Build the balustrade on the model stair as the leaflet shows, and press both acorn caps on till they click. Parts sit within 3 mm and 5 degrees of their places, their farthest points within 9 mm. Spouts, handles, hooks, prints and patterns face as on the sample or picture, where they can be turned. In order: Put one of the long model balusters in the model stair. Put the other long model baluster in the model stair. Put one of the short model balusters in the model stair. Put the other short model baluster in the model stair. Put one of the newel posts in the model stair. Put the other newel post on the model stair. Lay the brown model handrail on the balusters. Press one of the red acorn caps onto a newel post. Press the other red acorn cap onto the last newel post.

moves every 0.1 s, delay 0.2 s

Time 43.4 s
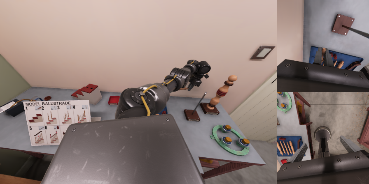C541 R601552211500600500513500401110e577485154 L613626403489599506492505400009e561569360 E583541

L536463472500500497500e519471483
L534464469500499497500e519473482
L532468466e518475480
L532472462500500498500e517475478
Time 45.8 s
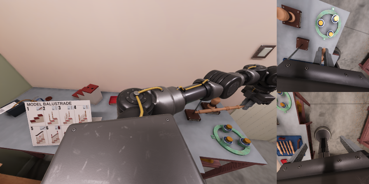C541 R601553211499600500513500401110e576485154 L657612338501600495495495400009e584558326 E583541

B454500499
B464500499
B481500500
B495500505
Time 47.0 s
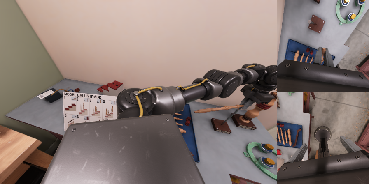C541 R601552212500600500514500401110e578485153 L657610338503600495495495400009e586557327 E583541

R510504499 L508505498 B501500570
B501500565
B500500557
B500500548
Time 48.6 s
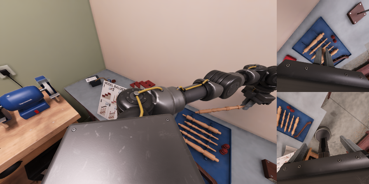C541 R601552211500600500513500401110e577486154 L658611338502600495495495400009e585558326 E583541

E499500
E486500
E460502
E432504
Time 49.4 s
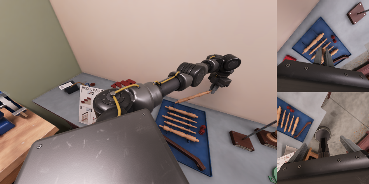C542 R601552243500600500543500409110e595485181 L615610381504600496526495403009e550557348 E565542

hold
hold
hold
hold
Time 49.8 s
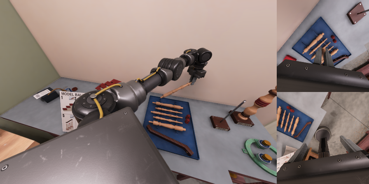C542 R599552252500600500550500414110e599485190 L601610391504600496534495406009e539557352 E560542

hold
L495501509502498501500
L490502521505497501500
L483503533508494502500
L478504541511493502500
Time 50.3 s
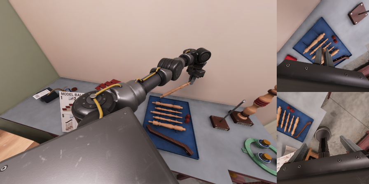C542 R599552253500600500551500414110e599485190 L599610395503600499536498407009e538558353 E560542

L471505546513491502500
L467504547514490502500
L461504546515489503500
L459502542515490502500
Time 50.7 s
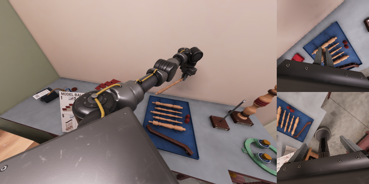C542 R599552253500600500551500414110e599485190 L590612410500599514545512412009e534561356 E560542

L455501538514491502500
L452500534513491501500
L450498530513490501500
L449496527513490500500
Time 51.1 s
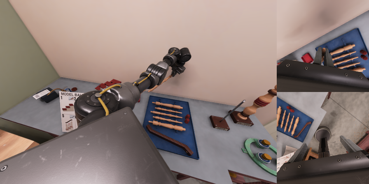C542 R599552253500600500551500414110e599485190 L570613428493593535557532425009e521574363 E560542

L447493524513491500500
L446491522512492499500
L446489519511492499500
L445488517510492499500
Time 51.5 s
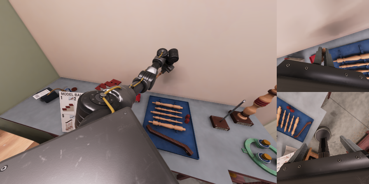C542 R599552252500600500551500414110e599485190 L549610439489586550566544440009e509587366 E560542

L446487515510492499500e470522501
L446485515510492499500e468518502
L447484514509492500500
L447482514509492499500
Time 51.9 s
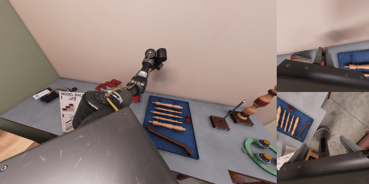C542 R599552253500600500550500414110e599485190 L526605445484578561573550454009e496596367 E560542

L448480514509492499500
L447478515509492499500
L449478515508492500500
L449478514508492500500
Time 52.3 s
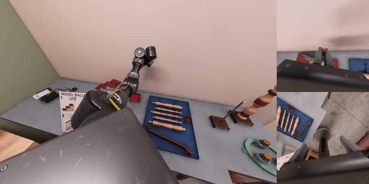C542 R599552253500600500551500414110e599485190 L505597451478570568578554470009e483597369 E560542

L447480513508492499500
L446483513508492498500
L445487511508492498500
L444490510508491497500
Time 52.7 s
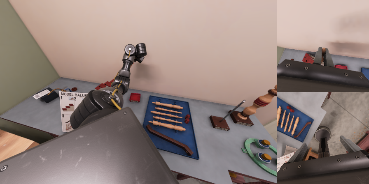C542 R599552253500600500551500414110e599485190 L483589457471562573582556485009e467594371 E560542

L444491508508491497500
L443491507509491496500
L445491506509491496500
L448491506509491496500
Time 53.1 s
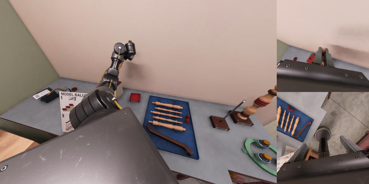C542 R599552252500600500551500414110e599485190 L463586460465556575585553500009e452592370 E560542

L452492506508491496500
L457494507507492496500
L458498508507491497500
L457501509508490497500
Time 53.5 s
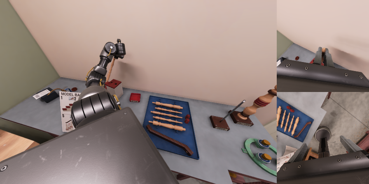C542 R599552253500600500550500414110e599485190 L440582463458548577587546518009e430584365 E560542

L453504509509489497500
L449507508510488497500
L446511507512489497500
L446516505513491496500
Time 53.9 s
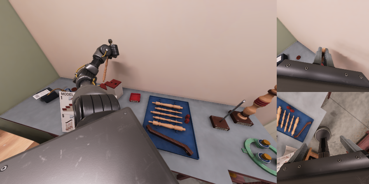C542 R599552253500600500551500414110e599485190 L421584467449541575585538537009e418578359 E560542

L448523502515494494500
L453529499515497493500
L461535495514499492500
L469538493513500490500e485515479
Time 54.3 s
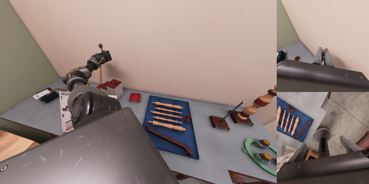C542 R599552252500600500551500414110e599485190 L403590469444531577583525550009e411578354 E560542

L480535492510501490500
L488531492506500491500
L495524494503500494500
L499517497502500496500
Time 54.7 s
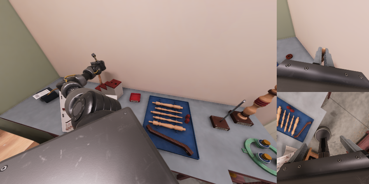C542 R599552252500600500551500414110e599485190 L391605466448526582585504552009e405585345 E560542

L501508499
hold
hold
hold
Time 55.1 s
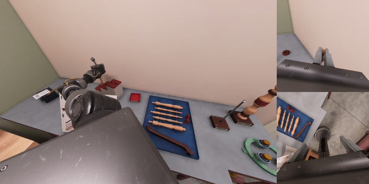C542 R599552252500600500551500414110e599485190 L391610465449526582585500552009e405587344 E560542

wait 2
L500501500
L500502500
L500502499
L500502499
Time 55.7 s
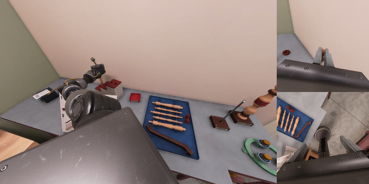C542 R599552253500600500551500414110e599485190 L391610465449526582585500552009e405587344 E560542

L500504499
L500505499
L500505500
L500505500499500500500
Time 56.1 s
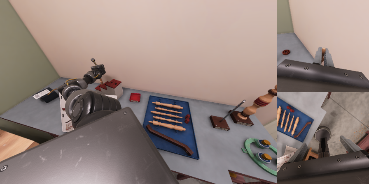C542 R599552253500600500551500414110e599485190 L391612465449526582585500552009e405588344 E560542

L500505500
L500506499
L500507499
L500508499e501500502
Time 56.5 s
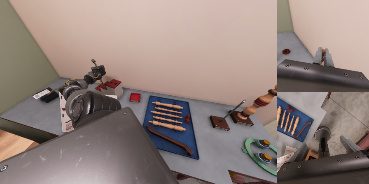C542 R599552253500600500551500414110e599485190 L391614465449526582585500552009e406588344 E560542

L500508500e501499502
L500508500e500498501
L499508500e501501501
L499508500
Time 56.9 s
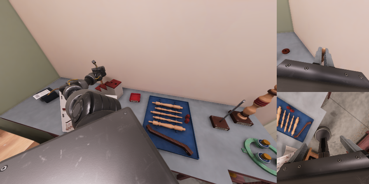C542 R599552253500600500550500414110e599485190 L391616465449526582585500552009e406589345 E560542

L499508500
L500508500
L500508500
L500510500498500499500
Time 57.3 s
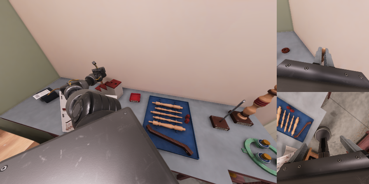C542 R599552253500600500551500414110e599485190 L391618465449526582585500552009e407589345 E560542

L499513500
L499515501
L498517501496500498500
hold
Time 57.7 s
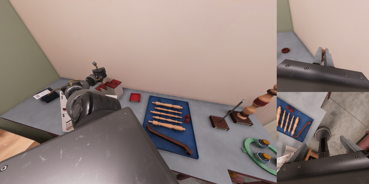C542 R599552253500600500550500414110e599485192 L391619466449525583585500552009e407590347 E560542

L497517502
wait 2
L497513502497500499500
L497509502
L496505502498500499500
L497502502
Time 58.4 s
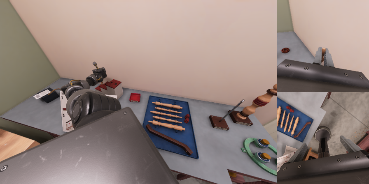C542 R599552253500600500550500414110e599485192 L391618466449525582585500552009e407590347 E560542

L498501501500500500500
L499501500500499501523
hold
hold
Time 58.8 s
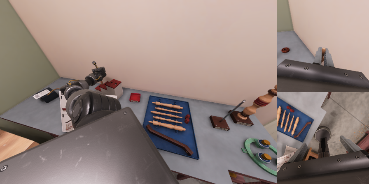C542 R599552253500600500551500414110e599485190 L391618465450527582585500552009e407589345 E560542

L500501500501500500500
L500500500
hold
hold
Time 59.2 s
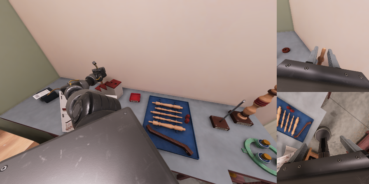C542 R599552252500600500550500414110e599485190 L391619465449526582585501553032e407590345 E560542

hold
hold
hold
hold
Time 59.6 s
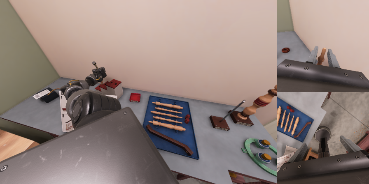C542 R599552253500600500550500414110e599485190 L391619465449526582585500553032e407590345 E560542

L504493494
L509485486
L516479477499500498500e484499483
L524478470498501495500e484504478
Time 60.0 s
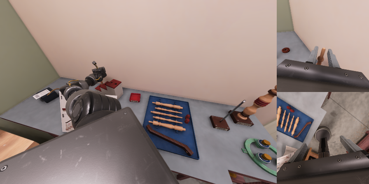C542 R599552252500600500551500414110e599485190 L392617464449526582585500553032e406590344 E560542

L533482466498502492500e489514476
L539487463498502489500e497525477
L543491462498501488500e504532479
L544493462498501489500e511535483
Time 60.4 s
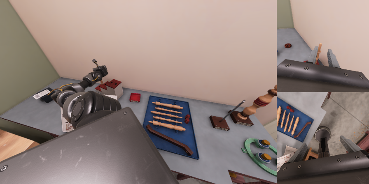C542 R599552253500600500550500414110e599485190 L405609450454533582586493551032e400595333 E560542

L545495463499501491500e515535487
L545496463500500491500e520535490
L546498463500499491500
L547500464500499490500
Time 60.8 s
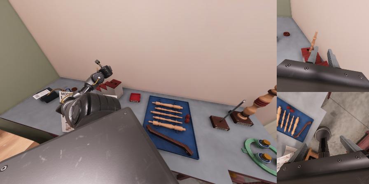C542 R599552253500600500551500414110e599485190 L423606434460540582584482550032e406608327 E560542

L547502465499499490500
L548505465498499489500e532530499
L550508465497500489500
L549510467496500488500
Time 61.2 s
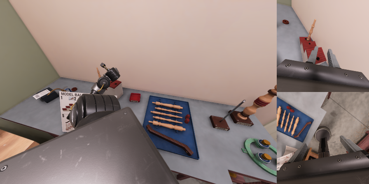C542 R599552253500600500550500414110e599485190 L439607421464545581581472552032e413617326 E560542

L549514468495501488500
L549518469494501487500
L549523470493502487500
L548528473493503487500
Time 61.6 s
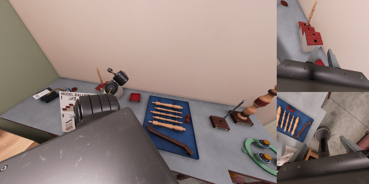C542 R599552253500600500550500414110e599485190 L459611408472555579576462553032e425627325 E560542

L547534475492503487500
L545537477492502487500
L543538478491501487500
L543539479491501488500
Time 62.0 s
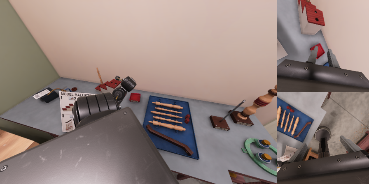C542 R599552253500600500551500414110e599485190 L478623397486566573570454555032e437635321 E560542

L544538480490500489500
L545537482490500489500
L547534483489499490500
L549532484489498491500
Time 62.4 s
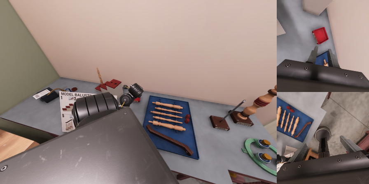C542 R599552253500600500550500414110e599485190 L498640388499578563561451562032e450642314 E560542

L551528485489497492500
L552526486489497494500
L553523488488496495500
L553520489488495496500
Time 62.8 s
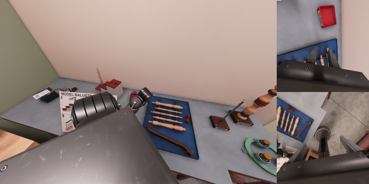C542 R599552253500600500551500414110e599485190 L519653382506586550553455572032e463645313 E560542

L555518489488495497500
L555516489489495498500
L555515488489494499500
L555513488489494500500
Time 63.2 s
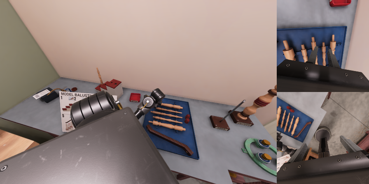C542 R599552253500600500551500414110e599485190 L541661378506593536546465582032e481643317 E560542

L555511488489494500500
L555510487489493500500
L555510485489492500500
L555509484489492500500
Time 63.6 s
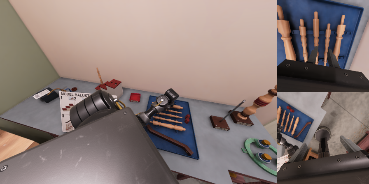C542 R599552253500600500550500414110e599485190 L564666373503598521537479590032e501638321 E560542

L550509483490493500500
L545509483491494501500
L538509485492495501500
L529509489494495500500
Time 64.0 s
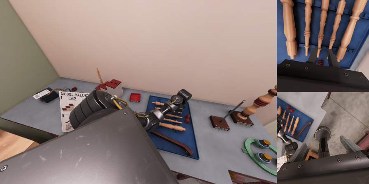C542 R599552253500600500551500414110e599485190 L582670367501600508529492595032e516630321 E560542

L518510493496497499500
L509509496498498499500
L503506498
L500502499500500500500
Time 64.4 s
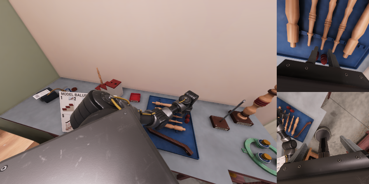C542 R599552253500600500551500414110e599485190 L593674363500600500523500597032e528622321 E560542

hold
hold
hold
L500508501
L500515501
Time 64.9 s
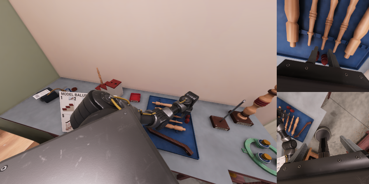C542 R599552253500600500550500414110e599485190 L594675363500600500523500597032e528622321 E560542

L500521501
L501521500
L500519500
L500515500
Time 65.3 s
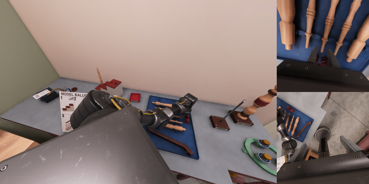C542 R599552253500600500550500414110e599485190 L594681363500600500523500597032e529621321 E560542

L500511500
L500507500
hold
L500501500
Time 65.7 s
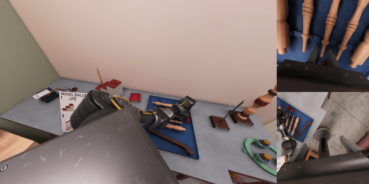C542 R599552253500600500550500414110e599485190 L594687363500600500523500597032e530620321 E560542

hold
L500500500500500500468
hold
hold
hold
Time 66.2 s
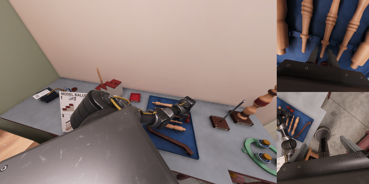C542 R599552253500600500550500414110e599485190 L594687363500600500523500597026e530620321 E560542

hold
hold
L499496500
L500490500
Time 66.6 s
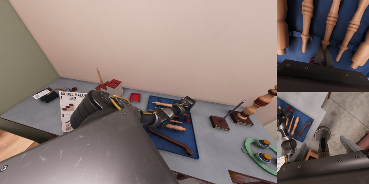C542 R599552253500600500550500414110e599485190 L594687363500600500523500597009e530620321 E560542

L500480500
L500471500
L499469500
L500474499
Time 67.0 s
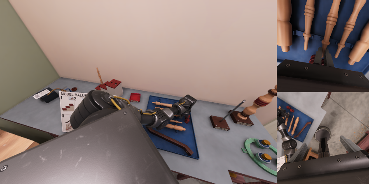C542 R599552253500600500551500414110e599485190 L594680363500600500523500597009e529621321 E560542

L500483500500500500500
L500492500
hold
hold
